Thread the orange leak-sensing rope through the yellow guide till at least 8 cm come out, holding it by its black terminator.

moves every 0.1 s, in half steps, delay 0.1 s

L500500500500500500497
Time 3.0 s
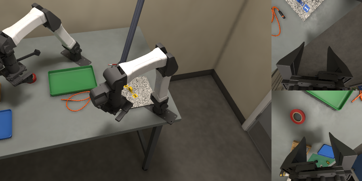C551 R385755464502600501581499441075 L503742418500600501581500441075

R509500495499498503500 L503502508497510499500
R525500487498494505493 L508506516495526498494
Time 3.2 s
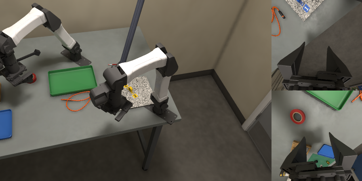C551 R385755464502600501581499441075 L503742418500600501581500441072

R547502477496488508500 L514512527490546497500
R565502467493484509495 L519518536487562494493
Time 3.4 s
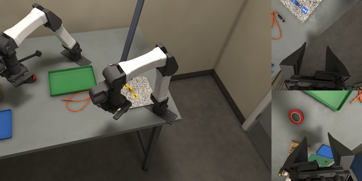C551 R388756462500600501582500443068 L503743420502600499574498433066

R578502462491480510500 L520522538485576493500
R588504462489478510495 L522524537484586491493
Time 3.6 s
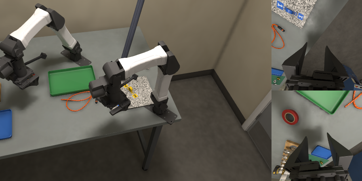C551 R395757459498600498586501449063 L505745423503600495557494418059

R595506468489478510500 L522522532484588491500
R599506473488478508494 L523524528481590490493
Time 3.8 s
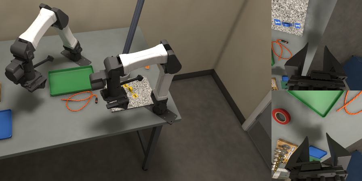C551 R404758455495600494590502456058 L507748427504599489530488405052

R603508480488476508500 L521524522481592490500
R605508484486476507495 L519524517481590488493
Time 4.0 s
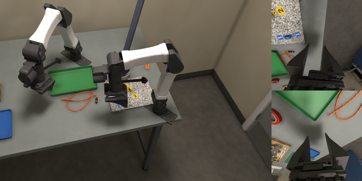C551 R414759452494599490593502463052 L509750430503598482499482402045

R604508493486476507500 L514522514479590488500
R602508500485478505494 L510522516479590488493
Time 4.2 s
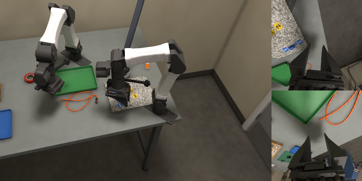C551 R422760451493599487595503469047 L510752432502597477477478405038

R601508509486478503500 L505522515480590490500
R599506516485476501495 L503522514477590489494
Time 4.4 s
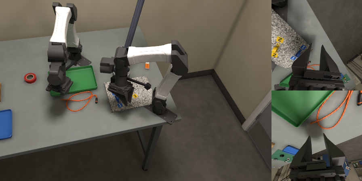C551 R435761450493598480598503479041 L511755434496595469442473423031

R597506523485476501500 L500520517475590490500
R597510529484476502496 L498518524475590490497
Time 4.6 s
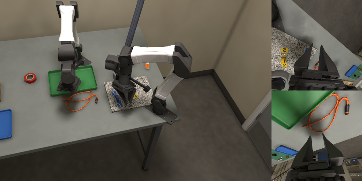C551 R442762451495597476599502485036 L511756435491594466426471440025

R592518531485480499500 L495514540478588493500
R585524529489484498500 L495512559482590496500
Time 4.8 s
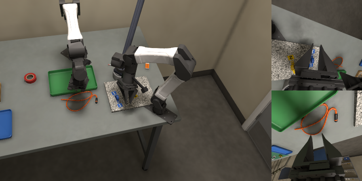C551 R455763455497595470600501496032 L511758439482591462408471475022

R574536523494488500500 L502510582485592499500
R558550515498492501500 L514510599487594500500
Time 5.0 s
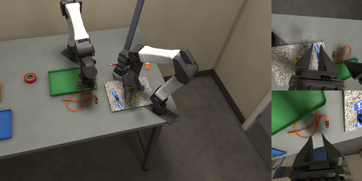C551 R461765457500595468600500500032 L511759444474589463404471497022

R541554509 L529510606489592500500
R527546505503500503497 L541512604487586500500
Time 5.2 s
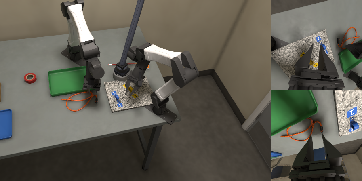C551 R467769458501594466600500503032 L512760454463588470408472528022

R516530503501500504497 L552516594490572501500
L560522580492556501500
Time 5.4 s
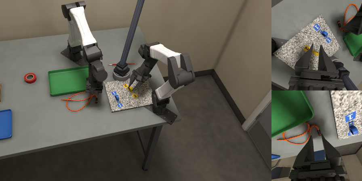C551 R471774459501594467600500504029 L517761467455587482425473560022

R501512504 L562530561494536500500
L555536540496518499500
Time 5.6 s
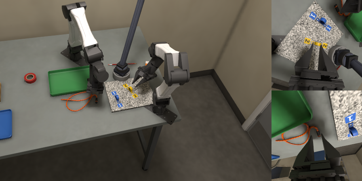C551 R471774459501594466600500504029 L523763476452587489437474573022

R499508503 L540532522
L522520507499502498500
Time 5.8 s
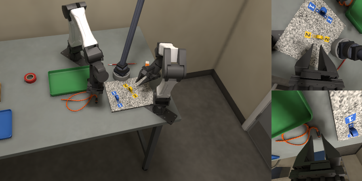C551 R471774459501594466600500504029 L527766479451587490440475576022

hold
hold
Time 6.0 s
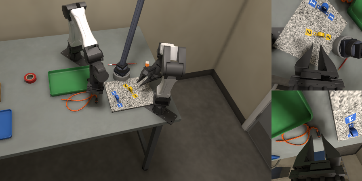C551 R471774459501594466600500504029 L529767480451587490441475576022

R501508502
R501518504503498501500 L497506503504500501500
R500526506503496501497 L491508510510500503500
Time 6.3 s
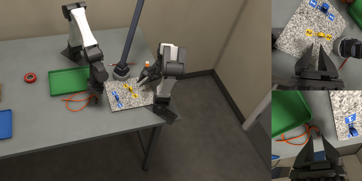C551 R471775459501594466600501504029 L529768480451587490441475577022

R503532508503496501500 L488514513514502504500
R506532504502496499500 L486518514514502504500
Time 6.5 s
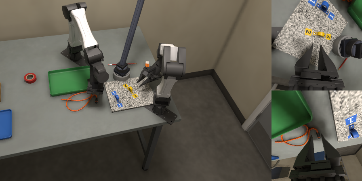C551 R472776459501594467600501505026 L528768481451587493441473576022

R505530502502496499500 L484520510512502504500
R503526503 L486520507510502503500
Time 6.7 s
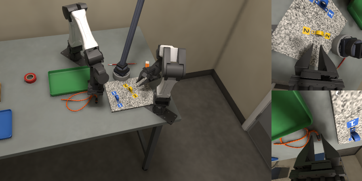C551 R472779459502594467600500506026 L527770482450587497441469575022

L487518500503502503500
R501512504 L490514497499500503500
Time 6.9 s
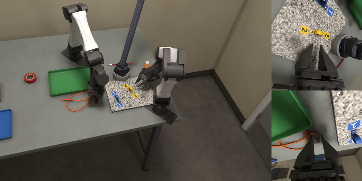C551 R472781459502594467600500506026 L526772483450586500442466574022

L494510496
L496506495496500501500
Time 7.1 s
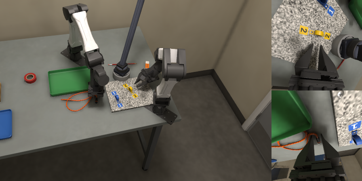C551 R472781459502594467600500506026 L525774483449586501442465574022

hold
hold
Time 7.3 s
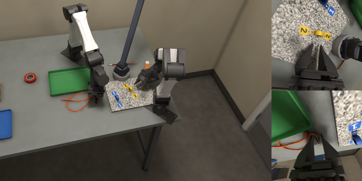C551 R472781459502594467600500506026 L525774483449586501442465574022

R502506499503498501497
R502504495502498499500
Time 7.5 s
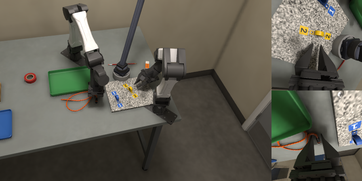C551 R472781459502594467600500506026 L525774483449586500442466574022

R504504494502498499496
R504504494502500499500
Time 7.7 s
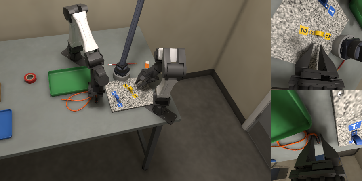C551 R472781459502594467600500506023 L525774483449586500442466574022

R502504493
R502504493500500500500
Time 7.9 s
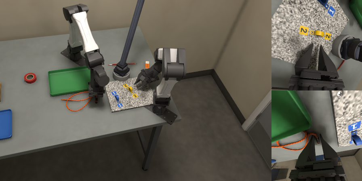C551 R472781459502595468600500506020 L525774483449586500442466574022

hold
R502504495500500500486
hold
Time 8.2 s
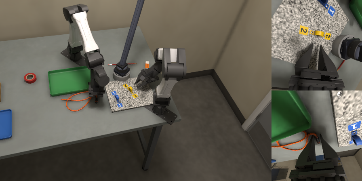C551 R472781459502595468600500507020 L525774483449586500442466574022

R502504493500500500497
hold
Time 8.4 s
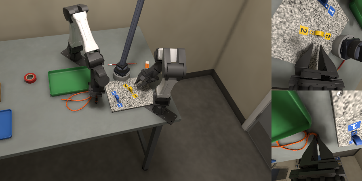C551 R472781459502595468600500507006 L525774483449586500442466574022

hold
R501504496500500500505
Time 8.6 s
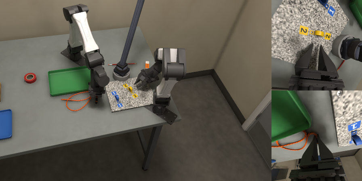C551 R472781459502595468600500507006 L525774483449586500442466574022

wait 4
R501504496500500500514
hold
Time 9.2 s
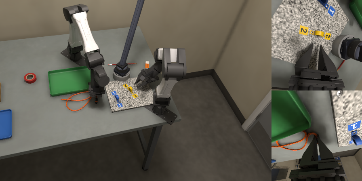C551 R472781459502595468600500507006 L525774483449586500442466574022

hold
hold
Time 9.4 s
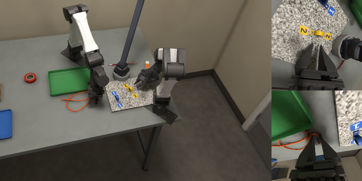C551 R471781459501595468600502506020 L525774483449586500442466574022

R508504493
R507504491
R507504489
R508504487
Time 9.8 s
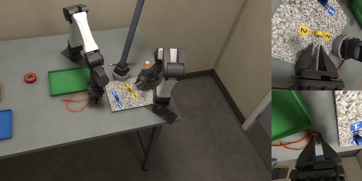C551 R471781458500595468600502506020 L525774483449586500442466574022

R509504484
R510502481
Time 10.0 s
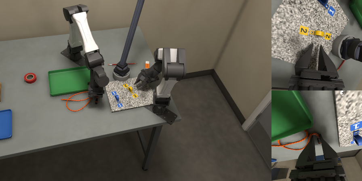C551 R471781458500595469600502507020 L525774483449586500442466574022

hold
hold
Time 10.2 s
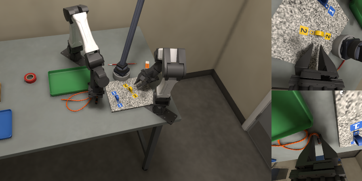C551 R471781458500595469600502507020 L525774483449586500442466574022

R509492482494500494500
R509482482491502493500
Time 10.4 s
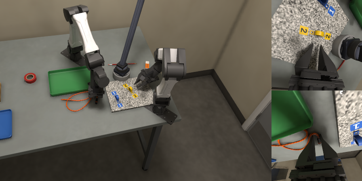C551 R471781458500595470600502507020 L525774483449586500442466574022

R510476481489502493500
R512476481488502491500
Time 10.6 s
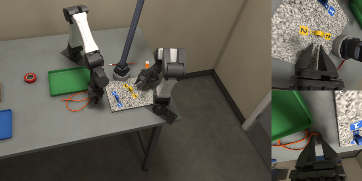C551 R471781458500595469600501506020 L525774483449586500442466574022

R510488481492502494500
R510500486497500497500
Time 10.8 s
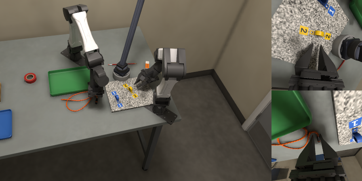C551 R472780457502595467600500506020 L525774483449586500442466574022

R504510492
R503516497500500500500
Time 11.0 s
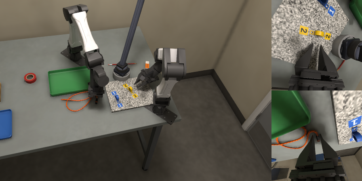C551 R472780457502594467600500506020 L525774483449586500442466574022

R502516499
R497518503
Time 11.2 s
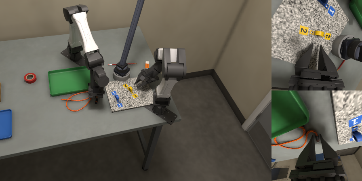C551 R473780456502594466600500506020 L525774483449586500442466574022

R498514505504502501500
R498512505
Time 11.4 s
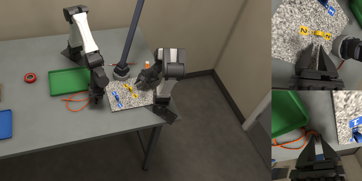C551 R473781456502594466600500506020 L525774483449586500442466574022

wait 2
R499510504503500501491
hold
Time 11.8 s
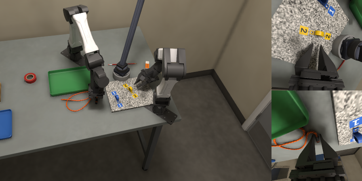C551 R473781456502594466600500506020 L525774483449586500442466574022

R495512504
hold
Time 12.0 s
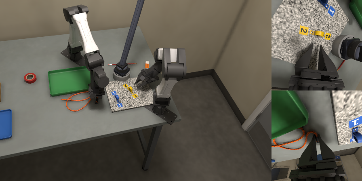C551 R473781456503594466600499506012 L525774483449586500442466574022

R498512505504500501494
R496512506
